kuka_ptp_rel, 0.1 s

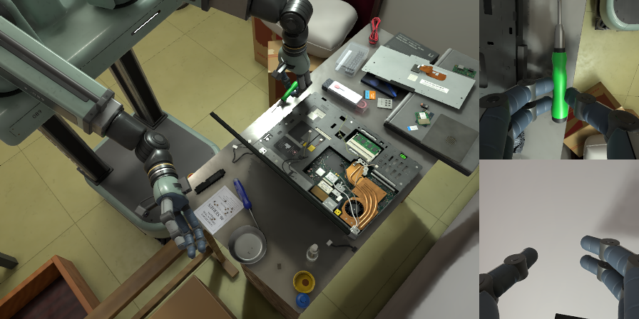R joints -10 59 8 -125 -49 -31, 628 -217 176, 89 -46 4, 14 19 -97, 45, tips 0 -32 146, 12 31 147, -12 30 147. L joints 16 78 74 0 -78 -21, 515 301 40, 0 0 -100, -100 9 0, 9, tips 0 13 145, 12 -13 146, -12 -13 147. Torso joints 636. Camera 864 -259 828, -36 32 -87, 78 62 -10

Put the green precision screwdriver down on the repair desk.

R: GRIP(45.6)
L: PTP_REL {A1 0.02, A2 -0.50, A3 1.0, A4 0.00, A5 0.50, A6 -0.02}
L: GRIP(0.0)
